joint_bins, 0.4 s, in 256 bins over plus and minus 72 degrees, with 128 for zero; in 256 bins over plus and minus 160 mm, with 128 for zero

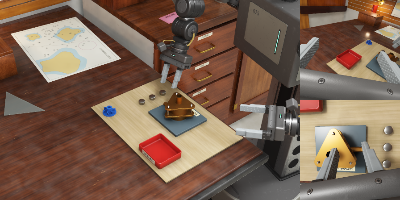R joints 117 12 -107 115 -63 -5 -8, 516 -35 149, 37 18 -91, 38 -92 -3, 43. L joints 6 52 33 131 -60 6 -101, 482 351 255, 74 -66 -11, -67 -74 -5, 110. Torso joints 618. Base. Camera 1146 1081 1065, -35 -71 -62, -90 44 1

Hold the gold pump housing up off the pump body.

126 122 127 141 133 104 129 100 128 128 128 128 128 128 128 255 129 128 128 128
